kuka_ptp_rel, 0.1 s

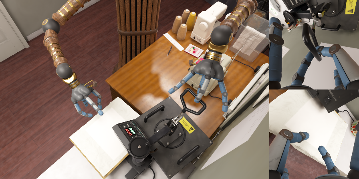R joints 65 65 -83 93 79 -55 72, 835 -323 1095, 53 47 -71, 64 -77 -3, 45, tips 0 -33 179, 146 0 158, 0 32 179, -146 0 158. L joints 44 100 -85 86 -97 50 -157, 952 179 1380, 67 -32 -67, -61 28 -74, 3, tips 0 18 179, 122 0 175, 5 -5 174, -115 0 177. Torso joints 468. Camera 1351 -123 2146, -52 3 -85, 7 100 0

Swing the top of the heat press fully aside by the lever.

R: PTP_REL {A1 0.04, A2 0.00, A3 -0.01, A4 0.05, A5 -0.01, A6 0.00, A7 0.02}
R: GRIP(44.9)
L: PTP_REL {A1 -0.08, A2 0.02, A3 0.03, A4 -0.35, A5 0.24, A6 0.09, A7 -0.63}
L: GRIP(0.0)
